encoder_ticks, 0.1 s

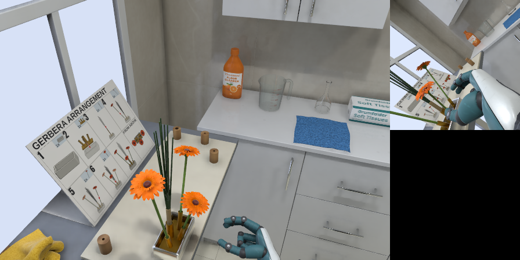R joints 2 13 132 -61 -65 142, 442 -386 122, 97 -25 2, -25 -97 6, 40, tips 15 19 124, 24 74 125, 6 74 125, -10 40 66, -21 39 59. Torso joints 215. Base. Camera 476 103 759, 7 -82 -57, -100 -8 0
2075,2194,3547,1359,1310,3664,40,15,19,124,24,74,125,6,74,125,-10,40,66,-21,39,59,215,0,0,2048

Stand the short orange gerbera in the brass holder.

done
